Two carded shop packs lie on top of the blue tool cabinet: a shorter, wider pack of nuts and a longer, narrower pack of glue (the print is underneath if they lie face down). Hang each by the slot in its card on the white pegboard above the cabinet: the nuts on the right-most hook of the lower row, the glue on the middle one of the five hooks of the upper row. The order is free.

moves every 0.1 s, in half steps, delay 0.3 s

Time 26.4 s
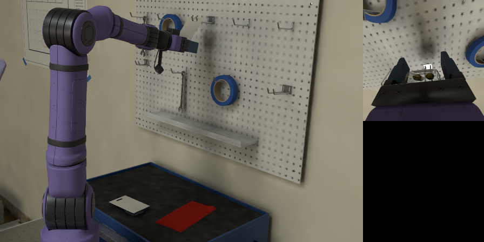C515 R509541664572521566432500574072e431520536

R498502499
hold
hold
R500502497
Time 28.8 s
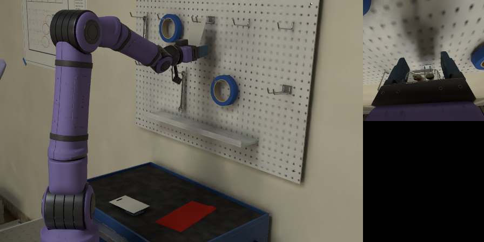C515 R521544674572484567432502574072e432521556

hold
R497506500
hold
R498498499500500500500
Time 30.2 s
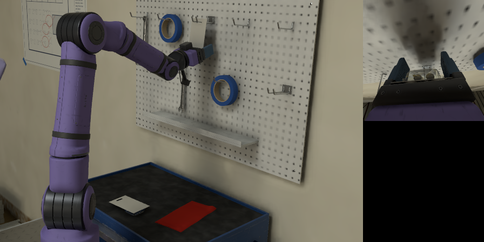C515 R524543677570473566432502573072e433523562

hold
hold
hold
hold
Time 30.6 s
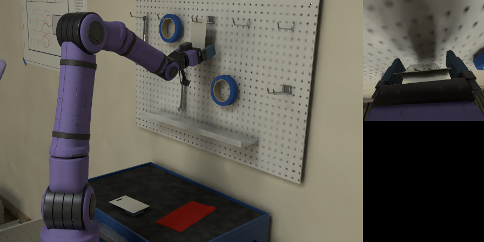C515 R524543677570473566432502573094e433523562

hold
R490500490
R479504481
R461502465
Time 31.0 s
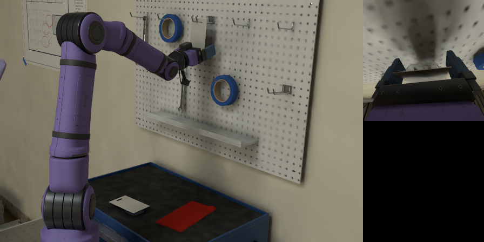C515 R524543677570473566432502573094e433523562

R448500452
R438498442498502499500
R434504441496502499500
R439526448484502501500
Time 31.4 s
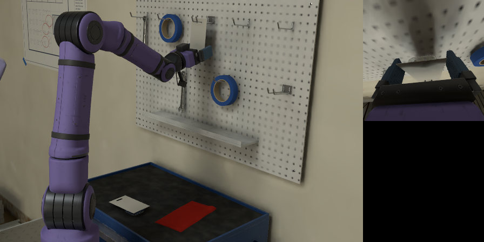C515 R518544672570473566432502573094e432521553

R450550460473504503500
R462562474466506503500
R470566484462504502500
R475568487461502504500
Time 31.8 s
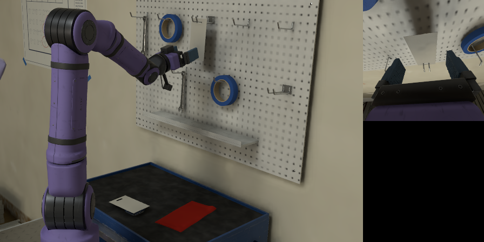C515 R505548660571479567433508574094e431520537

R473570486462502505500
R473570486461500504500
R471570485461498504500
R474568484462496502500
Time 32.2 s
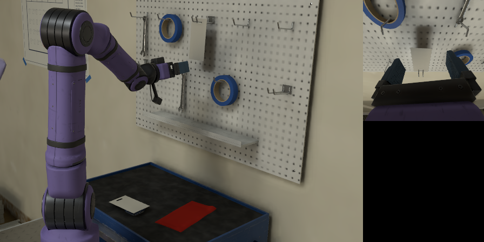C515 R498565656573502568434529570094e430520533

R473568486462496502500
R471570485462494505500
R471570485462492505500
R473568483462492505500
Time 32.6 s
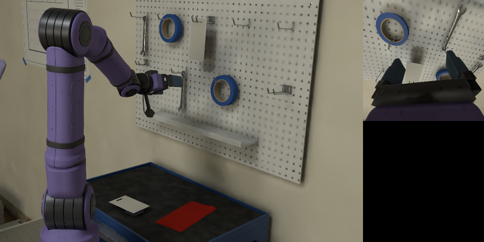C515 R493579654571521567432545558094e430520532

R471570485462492505500
R470568484462488505500
R470570484462486505500
R471570482464486506500
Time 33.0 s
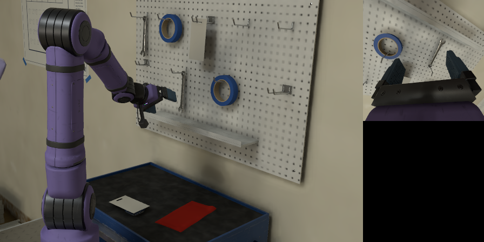C515 R486596650566544561427557537094e429520534

R471568485464486509500
R470568484464484509500
R471570482465482508500
R469570481465482508500
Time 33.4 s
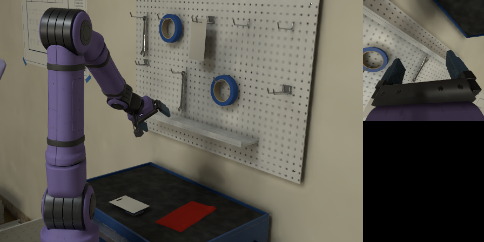C515 R480612647557563553421560513094e429520539

R468568483467482509500
R468566483468480511500
R469568481468478511500
R469568481469476513500
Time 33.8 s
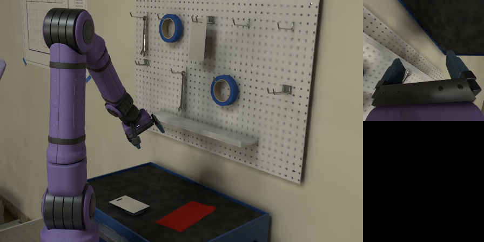C515 R474625644547577543418556491094e429520546

R468568483471476514500
R469568481472476515500
R469566481472476515500
R469564481472476515500e512514560
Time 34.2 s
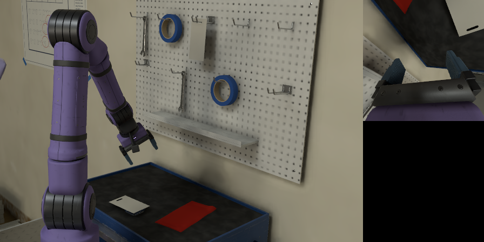C515 R468640640534589531417544465094e430521557

R467564481473474518500e518516561
R467564481476474520500
R471562482477476518500
R474554484481478516500
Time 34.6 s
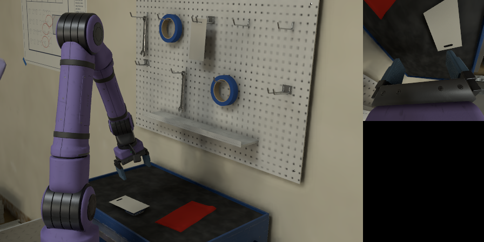C515 R461657636517597515423522441094e433525570

R478544487485482514500
R484528489490488510500
R490516493494492505500
R496506495
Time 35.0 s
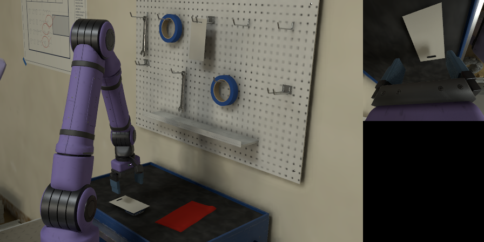C515 R455669633503600502432504427094e440529581

hold
R498498499
hold
hold
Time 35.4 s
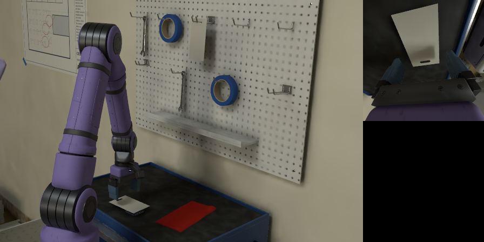C515 R454671633501600500434500425094e442530583

hold
hold
hold
R500498497
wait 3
R498508499
R498520499
R498536499500500503500
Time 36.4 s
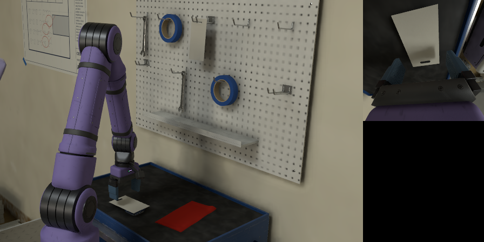C515 R454671632501600500434500425094e442530583

R498546499
R498540499
R498524499
R498510499
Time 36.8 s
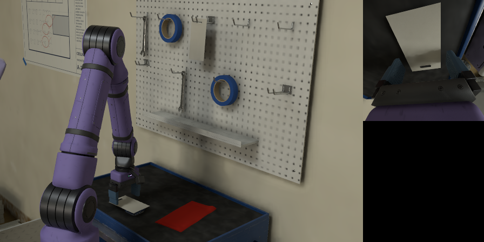C515 R454679633499600500434499425094e445534591

hold
hold
R498498499500500500494
hold
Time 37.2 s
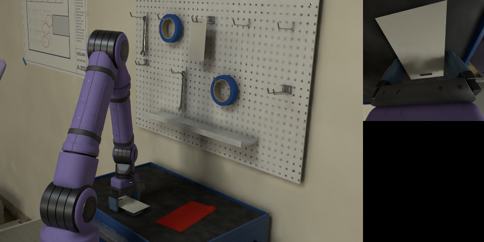C515 R454682633499600500434500425094e446536594

R500498497500500500494
hold
R498498499500500500494
hold
R498498499501500498494
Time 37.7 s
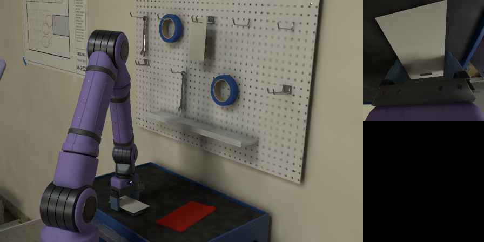C515 R454682633499600500434499425083e446536594

hold
R498498499500500500500
hold
hold
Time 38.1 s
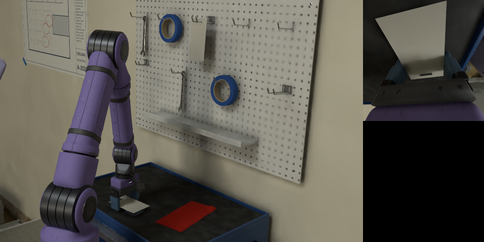C515 R454682633500600500434500425079e445536594

hold
R500488497
R500472497
R503448495501502498500
R513430492502506497500
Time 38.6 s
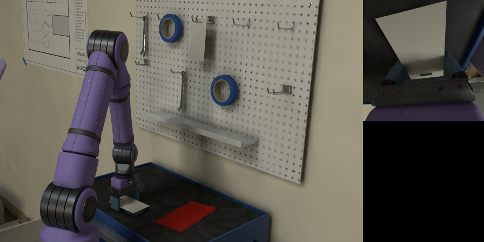C515 R454682633500600500434500425079e446536593

R536424484506518495500
R560428474509528491500
R572434467511534491500
R575438467514534490500
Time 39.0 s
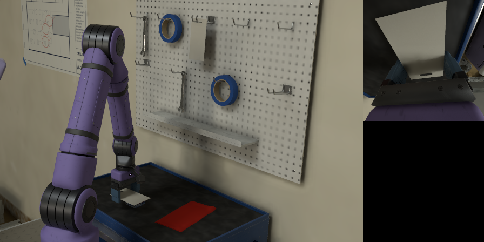C515 R457670632501600502431502427079e442529579

R573440466514534490500
R573440466513536492500
R573438466515536493500
R576438465516534491500
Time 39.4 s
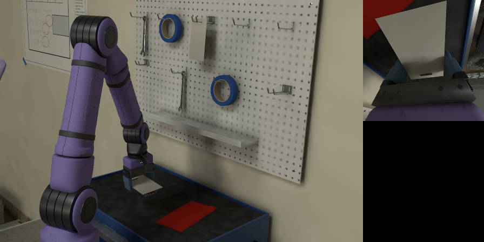C515 R474655624510599511414514450079e439523562

R574440464516534491500
R573440466516534494500
R575438467518534495500
R575438467519534497500
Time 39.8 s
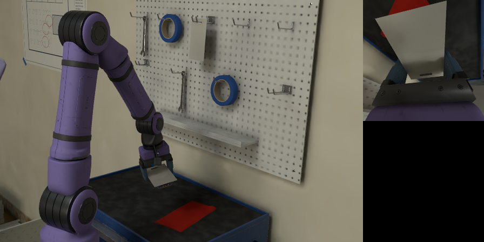C515 R491642616519596518406523476079e435521549

R573440466519534497500
R573440466519532497500
R572438467521532498500
R572438467521532498500
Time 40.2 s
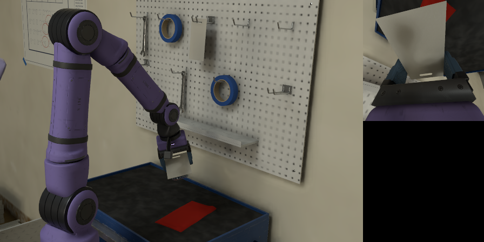C515 R507629609527593526404526505079e432520541

R573438466523532499500
R573438466524532500500
R573438466524530500500
R573438466524530500500
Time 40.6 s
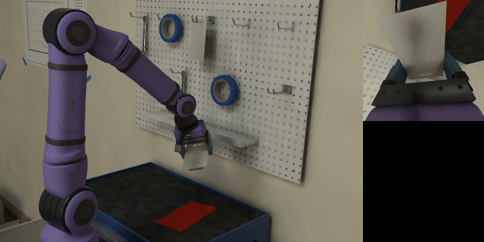C515 R521618603534588532408525529079e430520537

R572438467526528501500
R573436466526528501500
R572436467525528503500
R569434471525526503500
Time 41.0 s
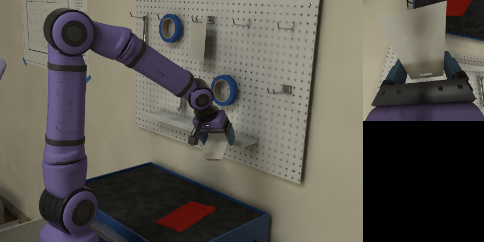C515 R538605595542582539417517553079e431520536

R557434479520520502500
R540436489514512500500
R522450496507506500500
R507468500
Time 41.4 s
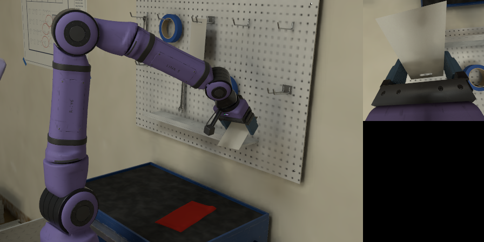C515 R554591589548575545429503570079e435520539

R502482501500502500500
hold
hold
R496498499
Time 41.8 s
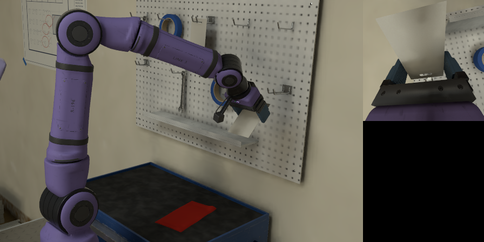C515 R559582588550573547432499573079e436520539

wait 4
R496498499
hold
hold
R496496499
hold
hold
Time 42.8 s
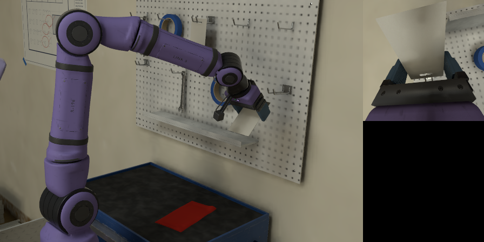C515 R558582588550573546433499574079e436520539

R502490504
R508482510
R515470518
R520460524503500500500
R523464526
R524476524
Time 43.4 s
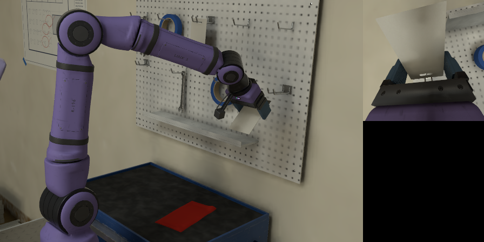C515 R560580590550573546432499574079e437520541

R518484520
R509492511
hold
hold
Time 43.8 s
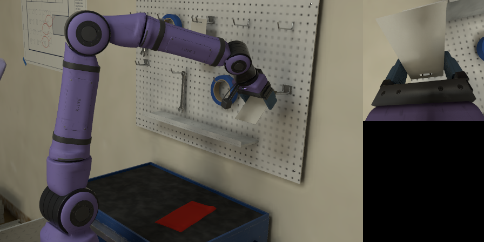C515 R566574595550573547432499574079e442521545

hold
hold
R503492502
R508490506498500499500
R508490506
